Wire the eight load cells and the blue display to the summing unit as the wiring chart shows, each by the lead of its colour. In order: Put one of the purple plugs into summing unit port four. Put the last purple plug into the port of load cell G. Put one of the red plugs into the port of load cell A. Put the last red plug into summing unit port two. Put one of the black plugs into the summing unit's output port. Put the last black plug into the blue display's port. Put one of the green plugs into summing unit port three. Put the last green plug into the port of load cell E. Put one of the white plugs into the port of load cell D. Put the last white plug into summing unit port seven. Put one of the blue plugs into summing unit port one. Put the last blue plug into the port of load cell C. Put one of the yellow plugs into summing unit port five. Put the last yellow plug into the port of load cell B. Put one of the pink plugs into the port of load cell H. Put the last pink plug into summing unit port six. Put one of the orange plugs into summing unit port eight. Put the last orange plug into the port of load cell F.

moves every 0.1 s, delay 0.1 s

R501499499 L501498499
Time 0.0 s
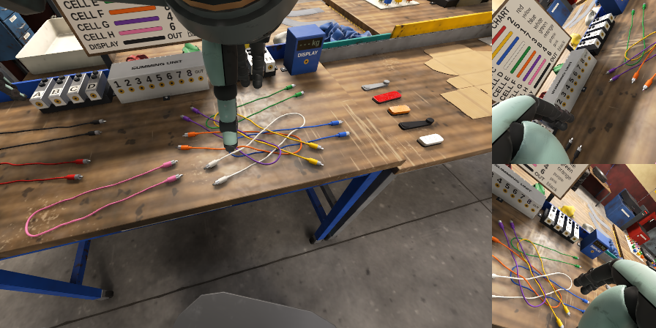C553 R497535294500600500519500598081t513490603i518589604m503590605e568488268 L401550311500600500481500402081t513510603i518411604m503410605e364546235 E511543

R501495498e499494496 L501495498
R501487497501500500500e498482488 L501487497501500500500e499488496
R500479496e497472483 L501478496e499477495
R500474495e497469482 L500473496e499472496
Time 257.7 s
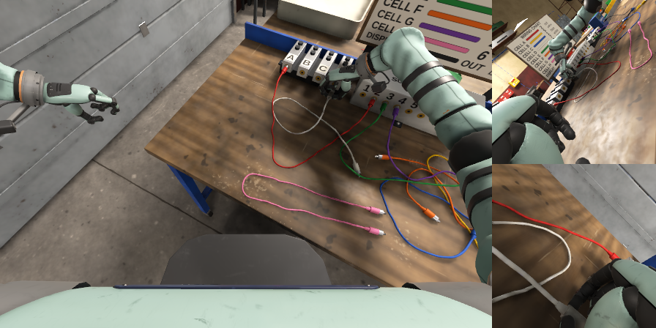C563 R564622370496600493413500550002t515527591i515547593m506538553e600577291 L419597329528596509409529472014t514479591i515442592m506463562e373579252 E500557

R507499512500500500500
R506497508
R506498507
R507499508
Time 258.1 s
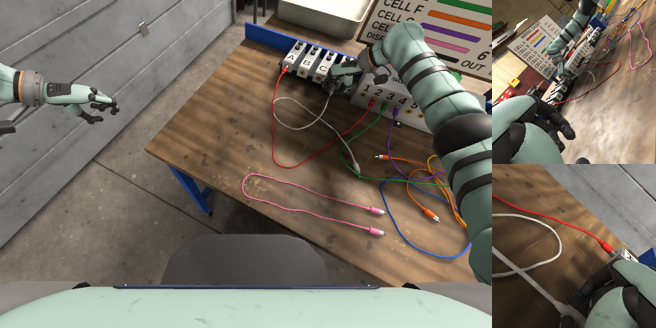C563 R566622375495600492413500550002t515527591i515547593m506538553e593574297 L419597329528596509409529472014t514479591i515442592m506463562e373579252 E500557

R508498508
R507498506
hold
hold
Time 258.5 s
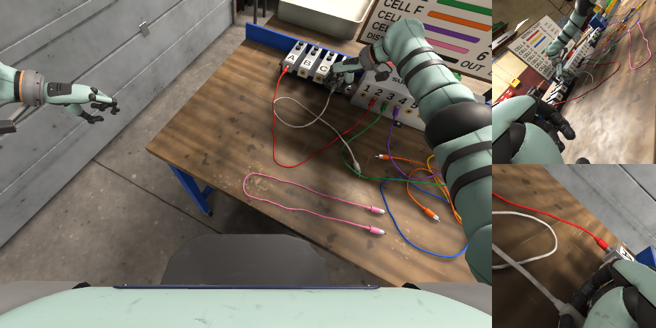C563 R568622379496600492413500550002t516528591i516547593m506538553e589571301 L420597330528596509409530472014t514479591i515442592m506463562e374579253 E500557

hold
R502499498
R501499496
R501499496
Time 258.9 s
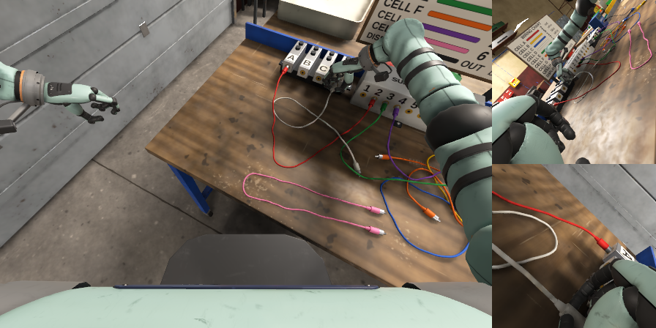C563 R568622378496600492413500550002t516528591i515547593m506538553e590572300 L420597330528596509409530472014t514479591i515442592m506463562e373579253 E500557

hold
R501499497
hold
Rt502517491i504483488
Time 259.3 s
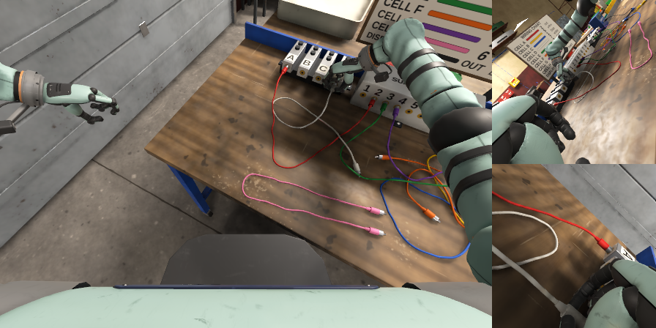C563 R567622377496600492413500550002t515528591i515547593m506538553e591572299 L419597329528596509409529472014t514479591i515442592m506463562e373579252 E500557

Rt501506498i501493497
Rt500499500i500501500
Rt500499500
Rt500498500i500502500
Rt500497500
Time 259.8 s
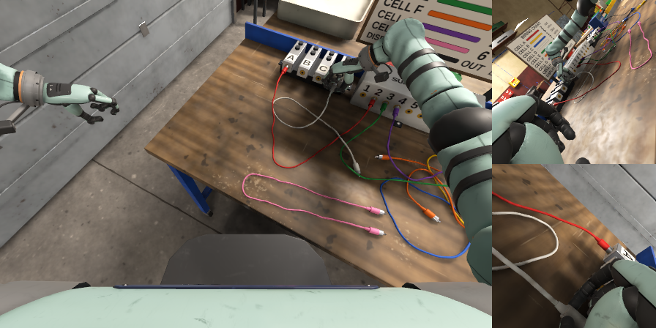C563 R567622377496600492413500550005t514526591i515549594m506538553e591572299 L419597329528596509409529472014t514479591i515442592m506463562e373579252 E500557

Rt500494500i499506499m500500501
Ri499507498m500499505
Rt500498500m500500505
Rt500502500i500502499m500500505
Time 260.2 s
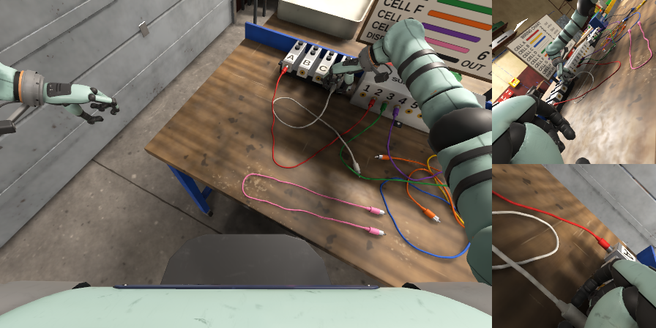C563 R567622377496600492413500550012t514521591i514555592m506537555e591573299 L419597329528596509409529472014t514479591i515442592m506463562e373579252 E500557

R500497498i500499500m499500505
R498488495
R496479491t500498500i500502500m500499503
R492476483503500499500m500500502
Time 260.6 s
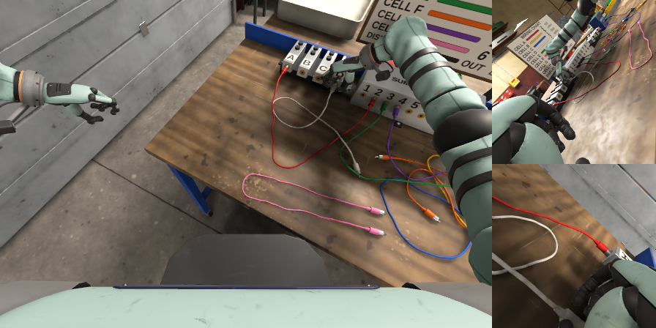C563 R567619376496600492413500550010t514523591i514556592m505537561e592573298 L419597329528596509409529472014t514479591i515442592m506463562e373579252 E500557

R488477476505500498500
R488481476505500498500
R491486480504500498500
R495492489
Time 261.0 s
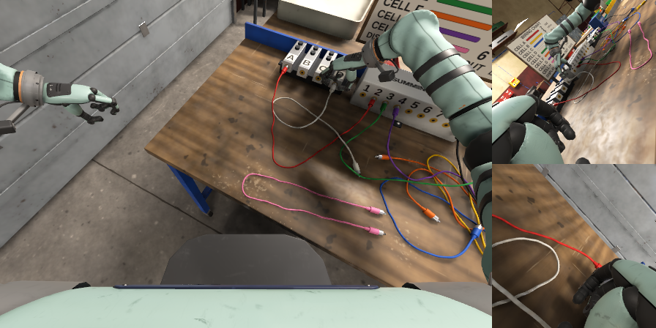C563 R562611368500600499414500550014t514521591i514558592m505537562e604574290 L419597329528596509409529472014t514479591i515442592m506463562e373579252 E500557

R498497497
hold
R500499499
hold
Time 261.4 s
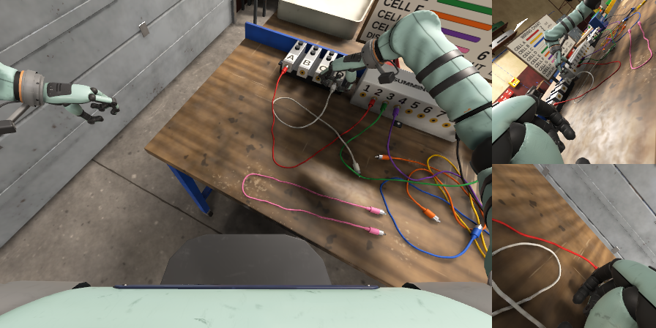C563 R561610366500600500414500550014t514521591i514558592m505537562e606574288 L419597329528596509409529472014t514479591i515442592m506463562e373579252 E500557

B498499492
B494497479
B490496465
B486494452
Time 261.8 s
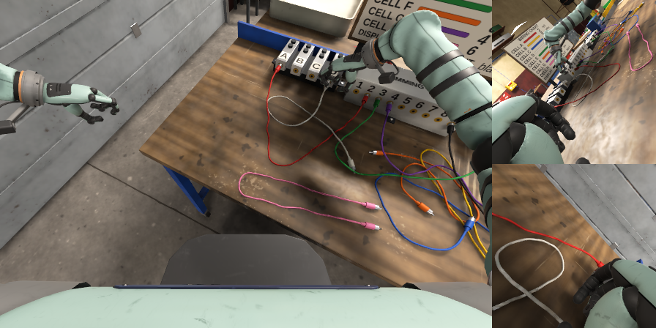C563 R561610366500600500413500550014t514521591i514558592m505537562e605573289 L419598329528596509409530472014t514479591i515442592m506463562e373578250 E500557

B483492442
B481492434
B479492430
B479491429
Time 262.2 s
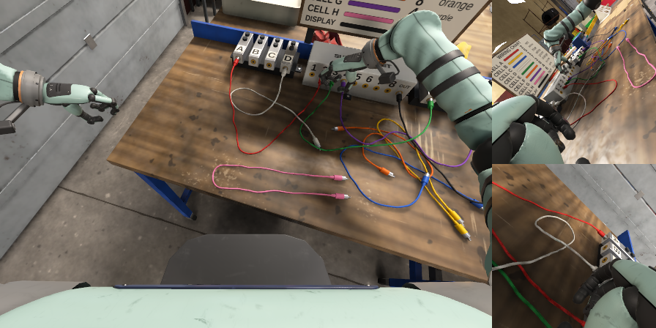C563 R561610366500600500414500550014t514521591i514558592m505537562e603574292 L419597329528596509409529472014t514479591i515442592m506463562e371578249 E500557

B480491431
B482493437
B484494446
B488494457
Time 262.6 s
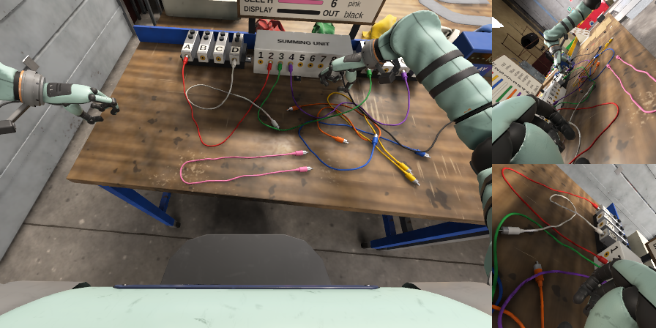C563 R561610366500600500414500550014t514521591i514558592m505537562e603574291 L419597329528596509409529472014t514479591i515442592m506463562e371579251 E500557

B492496471
B496498486
hold
hold
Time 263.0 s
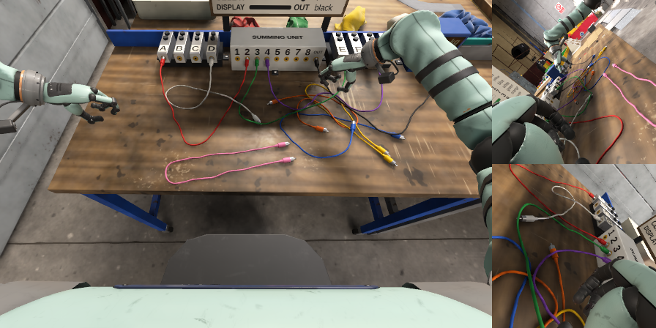C563 R561610366500600500414500550014t514521591i514558592m505537562e605574289 L419597330528596509409529472014t514479591i515442592m506463562e372579253 E500557

L499499499
hold
hold
hold
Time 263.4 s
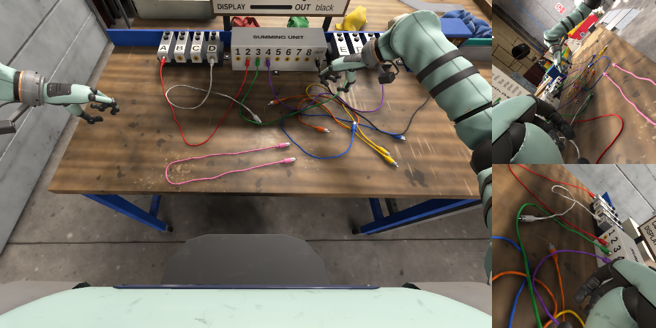C563 R561610366500600500413500550014t514521591i514558592m505537562e606574288 L419597329528596509409529472014t514479591i515442592m506463562e373579252 E500557

hold
hold
hold
Re504488502
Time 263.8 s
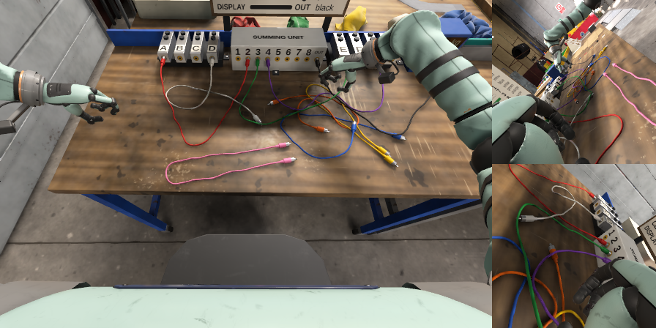C563 R561610366500600500414500550014t514521591i514558592m505537562e606574288 L419597329528596509409529472014t514479591i515442592m506463562e373579252 E500557

Re508478503
Re508476503
Re506477503
R498498498500503500500e504481502
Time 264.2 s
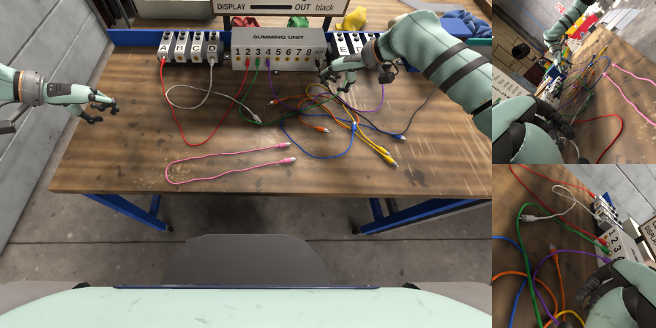C563 R561610366500600500413500550014t514521591i514558592m505537562e609566289 L419597329528596509409529472014t514479591i515442592m506463562e373578252 E500557

R492499497500510500500e504488500
R485500495500517500500
R478501493500524500500
R474500492500528500500
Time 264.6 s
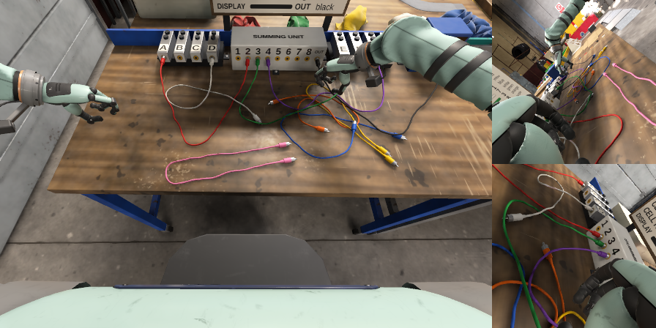C563 R556610365501600499425501566014t514521591i514558592m505537562e611559288 L419597329528596509409529472014t514479591i515442592m506463562e372578252 E500557

R472501491500529501500
R471501491500530501500
R472500492501530500500
R473500492501530500500
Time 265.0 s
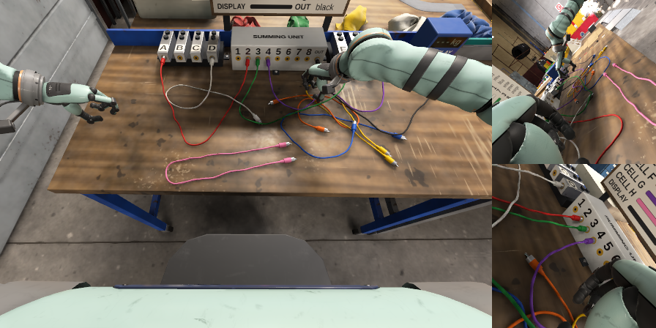C563 R544611361500600499460501592014t514521591i514558592m505537562e609557291 L419597329528596509409529472014t514479591i515442592m506463562e373578252 E500557

R472500492501531501500
R472501492500531500500
R472501492500530500500
R473501492500530500500
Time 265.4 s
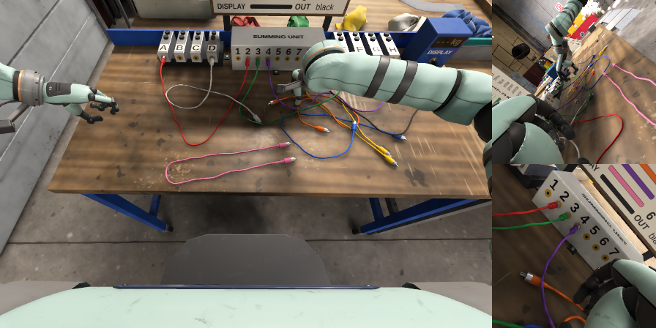C563 R532612358500600500505500600014t514521591i514558592m505537562e599560298 L419597329528596509409529472014t514479591i515442592m506463562e373578252 E500557

R473501492500530500500
R473502491500531499500
R472501491499531499500
R473501492499530500500
